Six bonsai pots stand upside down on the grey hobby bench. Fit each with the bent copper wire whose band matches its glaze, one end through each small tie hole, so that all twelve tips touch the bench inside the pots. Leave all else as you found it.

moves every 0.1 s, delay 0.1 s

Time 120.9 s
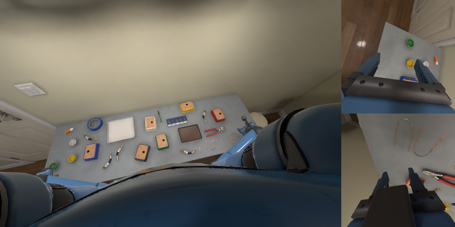C560 R638704337516583554418542460056e562651262 L338685253443582509472471592094e449651236 E489560

R518519481511510526500
R517521483511509527500
R515522485510508526500
R510521489507505520500
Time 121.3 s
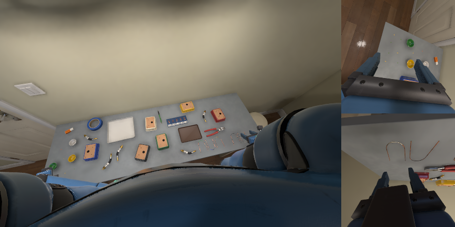C560 R646713329492574567403510478056e577648265 L338685253443582509472471592094e449651236 E489560

R505521494503503512500
R502517497501502505500
R500510499
R499505500
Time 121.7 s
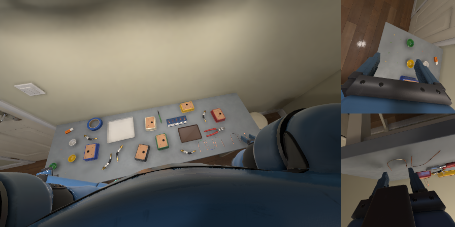C560 R647720327486570570402500481056e585645266 L338685253443582509472471592094e449651236 E489560

R500503500
hold
hold
hold
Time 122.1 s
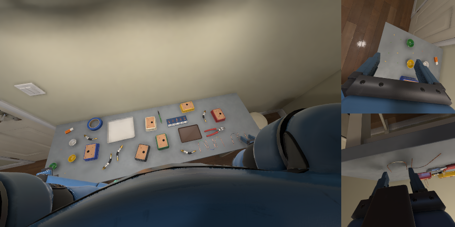C560 R647721327487571570402500481056e586645266 L338685253443582509472471592094e449651236 E489560

hold
hold
R499503500500499500500
R499506500
R500506501
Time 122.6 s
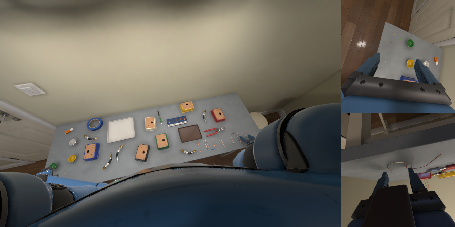C560 R647722327486571569402500480056e587644267 L338685253443582509472471592094e449651236 E489560

R500505500
R501503500
R500502500
hold
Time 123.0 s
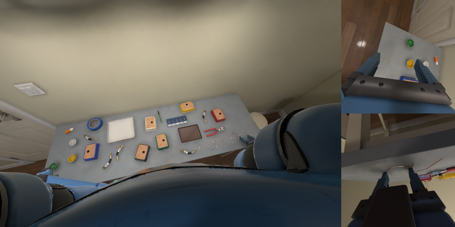C560 R647724328486571569402500480056e588644267 L338685253443582509472471592094e449651236 E489560

R500501500
hold
hold
R500501500499500500493
hold
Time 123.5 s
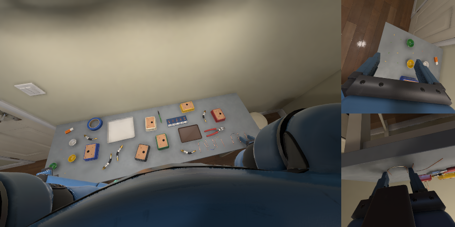C560 R647724328486571569402500480056e588644267 L338685253443582509472471592094e449651236 E489560

R500500500500500500500
hold
hold
hold
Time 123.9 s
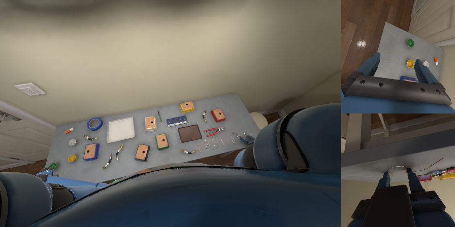C560 R647724328486571569402500480049e588644267 L338685253443582509472471592094e449651236 E489560

R500492500
R500483500
R498473501499498497500
R494466502499496492500
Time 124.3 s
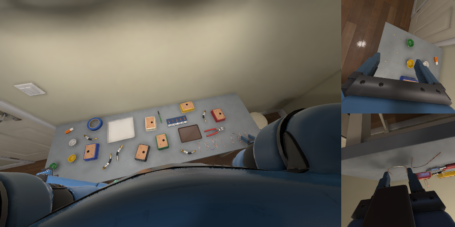C560 R647717328487572569402502479049e583646266 L338685253443582509472471592094e449651236 E489560

R484465505497491484500
R474469508495486476500
R468475510493482473500
R465481511492481473500
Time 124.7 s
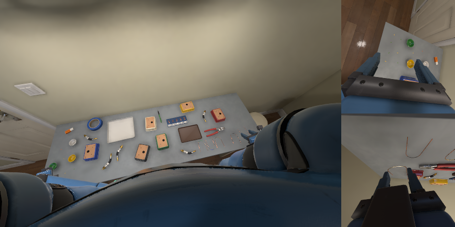C560 R637703331498579561413529460049e565650262 L338685253443582509472471592094e449651236 E489560

R464484513492480474500
R464485514492478475500
R463484515492477477500
R460485517493477478500
